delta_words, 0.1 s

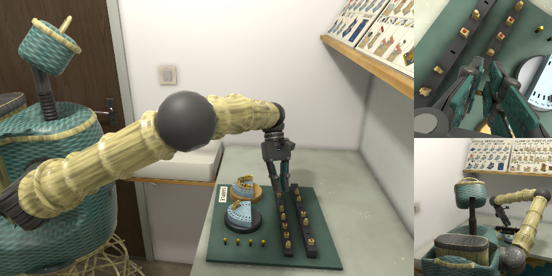R 217 539 821, 8 88 -46, -99 0 -17, 12. Base. Camera 646, -1 40 91, 100 4 0

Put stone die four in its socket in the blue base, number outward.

R left 16 up 18 near 6 ccw 20 close 12 B500500500
